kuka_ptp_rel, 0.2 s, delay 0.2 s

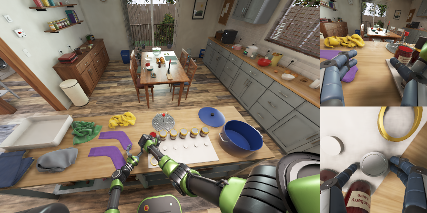R joints -35 19 59 -40 -84 -79, 515 1 896, -1 1 -100, -51 86 1, 76, tips 0 -47 146, 12 46 147, -12 46 147. L joints 6 -16 78 104 -54 -26, 514 148 977, 99 -11 -13, -11 -99 0, 76, tips 0 47 145, 12 -46 147, -12 -46 146. Torso joints 826. Base. Camera 114 -8 1834, 70 -8 -71, -11 -99 0

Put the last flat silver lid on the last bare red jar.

R: GRIP(67.4)
R: SET_thumb({thumb_x 0.0, thumb_y 5.4, thumb_z 0.1})
R: SET_index({index_x 0.0, index_y -5.7, index_z 0.1})
R: SET_middle({middle_x 0.0, middle_y -4.3, middle_z -1.0})
L: GRIP(75.8)
